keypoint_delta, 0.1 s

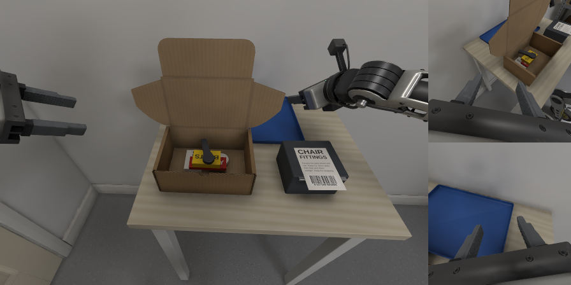R 245 304 476, -14 60 79, 90 -25 35, 64. L -261 232 293, 58 61 53, 53 21 -82, 64. Base. Head 2 46. Camera 435, 0 72 69, 100 0 0

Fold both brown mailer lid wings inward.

R500485489492501493480489509 L507503526494502510494492507 B500500500
